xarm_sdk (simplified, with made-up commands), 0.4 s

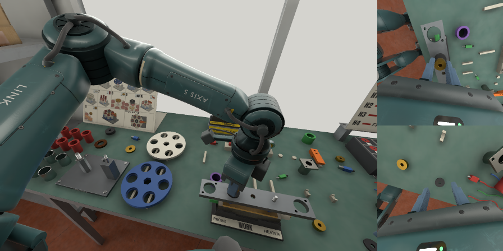R 346 -414 77, 1 0 -100, 56 -83 0, 53. L 343 -50 138, 1 0 -100, 90 -43 0, 27. Base. Camera 114 19 482, 78 17 -60, 22 -98 0
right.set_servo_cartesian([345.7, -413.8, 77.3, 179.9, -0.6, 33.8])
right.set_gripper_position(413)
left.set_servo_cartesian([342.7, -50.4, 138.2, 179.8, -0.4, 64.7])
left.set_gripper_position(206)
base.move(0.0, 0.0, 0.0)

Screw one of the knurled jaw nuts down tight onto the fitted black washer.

left.set_servo_cartesian([342.7, -50.3, 126.0, 179.8, -0.4, 64.7])
left.set_gripper_position(2)
base.move(0.0, 0.1, 0.0)
